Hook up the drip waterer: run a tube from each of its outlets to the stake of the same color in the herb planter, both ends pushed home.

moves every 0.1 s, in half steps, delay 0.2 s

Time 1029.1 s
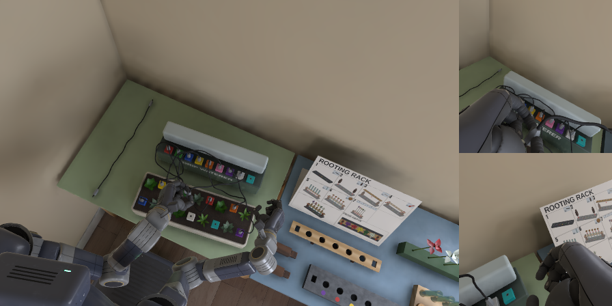C569 R555802315464565567588500547011t517528607i517566608m506543574r490540566l478539560e489820257 L490777315571567522540487409001t518464606i518442607m506455563r490457556l478458550e430805259

R528476472502474500500 L471594465516478501500t501490495i502512493m500500499r500499499
R524480476500478500500 L471594467518480498500t502492497i502510495
R520482480500482500500 L473592468516482495500t502492497
R513486485500486500500 L476590474512484495500i499510494
R505492492 L485584487506490499500
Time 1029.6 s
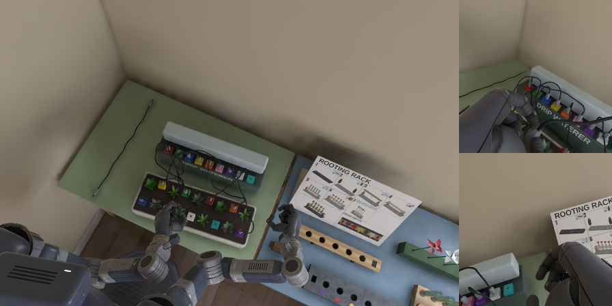C569 R563796307447563557573500568011t517528607i517566608m506543574r490540566l478539560e508810262 L483803306563563545558500419001t518464606i521442608m506455562r490456555l478458550e409820257

L492576495502496500500
L496566498m500500501r500500501
L496556498
L498544498t502491495
L498530498
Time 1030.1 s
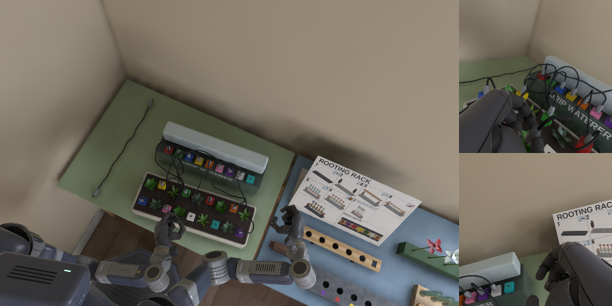C569 R564795305445563554570500571011t517528607i517566608m506543574r490540566l478539560e512807261 L481824303561560552563503423001t518465607i520442607m506455562r490456555l478458550e397825260

L498514500
hold
hold
hold
L507500507498498498500
L521500518496496496500e523492488
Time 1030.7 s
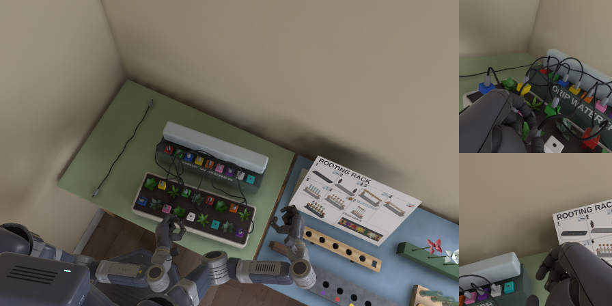C569 R564795305445563554570500571011t517528607i517566608m506543574r490540566l478539560e512807261 L481830303561560552563503423001t519465606i520443607m506455563r490456556l478458550e394826261

L530500525494494496500
L534502527494494496500
L530508527496496496500
L522514522496498496500
L515516515498498498500
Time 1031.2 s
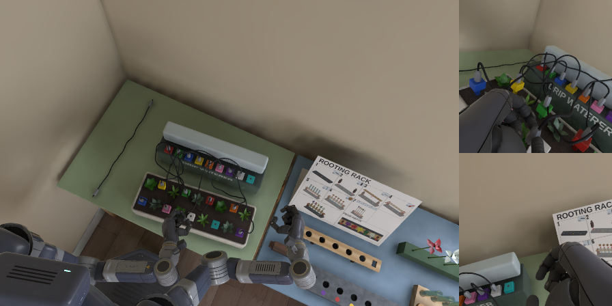C569 R564795305445563554570500571011t517528607i517566608m506543574r490540566l478539560e512807261 L487830308560560552566498425001t519465606i520443607m506455563r490456556l478458550e401824259

L509514511
L504512504
L498512500
L496508498
L496504498
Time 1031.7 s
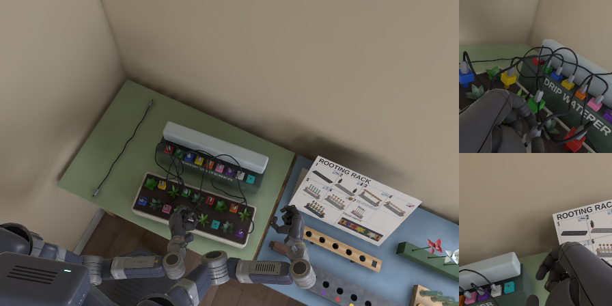C569 R564795305445563554570500571011t517528607i517566608m506543574r490540566l478539560e512807261 L492834313560560552567496426001t519465606i520443607m506455563r490456556l478458550e404822260

L496504498
Lt502489495
Lt501487494i501513492
Lt502485493i502514491
Lt502482490i502517488
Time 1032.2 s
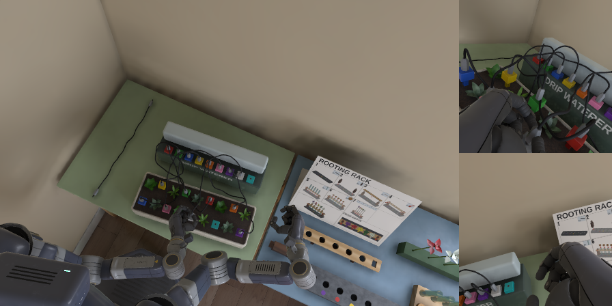C569 R564795305445563554570500571011t517528607i517566608m506543574r490540566l478539560e512807261 L492835312561560552567496426001t520465606i520443607m506455563r490456556l478458550e404823260

L496504498t502480489i503519487
L497508494498500500500t502480488
L495508494492496501500
L495510494488492503500i504520486
L495512494500498496500
